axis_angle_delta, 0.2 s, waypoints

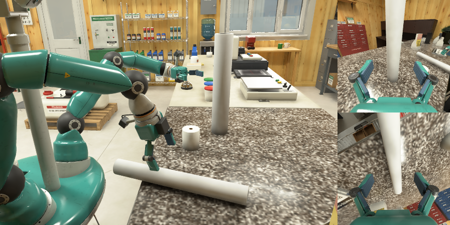R 488 -85 114, 27 15 -95, 33 91 24, 96. L 567 439 228, 72 -70 0, -70 -72 0, 96. Camera 584 -705 491, -12 93 -36, 99 11 -3

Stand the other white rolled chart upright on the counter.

right position: 0.5 0.7 -0.5; rotation: -0.76 -0.46 0.45 5.5
left position: 0.0 0.0 0.0; rotation: 0.48 -0.77 -0.42 0.1
